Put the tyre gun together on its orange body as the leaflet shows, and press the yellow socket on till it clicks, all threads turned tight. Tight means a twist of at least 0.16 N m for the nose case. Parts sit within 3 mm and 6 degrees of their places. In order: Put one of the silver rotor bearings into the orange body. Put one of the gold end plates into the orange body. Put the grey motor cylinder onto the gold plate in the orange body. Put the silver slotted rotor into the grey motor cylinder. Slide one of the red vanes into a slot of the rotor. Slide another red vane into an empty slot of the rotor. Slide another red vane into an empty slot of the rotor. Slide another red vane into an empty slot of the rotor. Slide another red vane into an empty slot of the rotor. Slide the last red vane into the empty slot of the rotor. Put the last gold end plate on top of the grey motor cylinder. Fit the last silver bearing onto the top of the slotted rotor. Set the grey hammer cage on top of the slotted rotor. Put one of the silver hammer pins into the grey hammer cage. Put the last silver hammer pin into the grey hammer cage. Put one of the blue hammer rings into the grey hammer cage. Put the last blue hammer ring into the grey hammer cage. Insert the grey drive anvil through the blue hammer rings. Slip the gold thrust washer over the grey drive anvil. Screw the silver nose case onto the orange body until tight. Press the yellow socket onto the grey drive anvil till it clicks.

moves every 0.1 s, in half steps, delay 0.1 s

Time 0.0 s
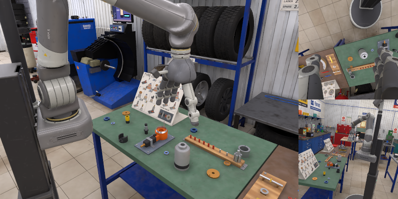C524 R524580420500600500458500591152t500408676i530590678m500590678r470590678e431480433

hold
B500500495
B500500482
R500500498 B500500465
B500500451
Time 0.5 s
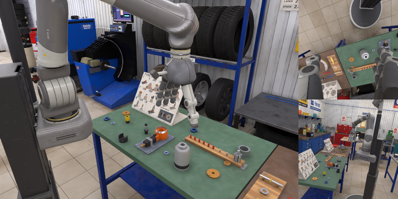C524 R523580416500600500462500592152t500408676i530590678m500590678r470590678e431480432

B500500441
R498500498 B500500436
B500500437
B500500443
